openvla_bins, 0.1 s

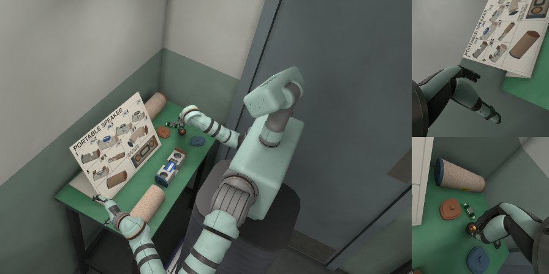R -121 -47 1642, -18 67 72, -16 -74 65, 9, tips 13 30 104, 17 51 105, 3 51 105. L -381 271 1227, -71 33 62, 36 93 -7, 81, tips 13 10 103, 18 -89 104, 3 -89 105. Base. Camera 1263, 18 -68 -72

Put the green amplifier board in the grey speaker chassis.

128 128 128 128 128 128 39 128 128 128 128 128 128 128 128 128 128 128 128 128 128 128 255 128 128 128 128 128 128 128 128 128 128 128 128
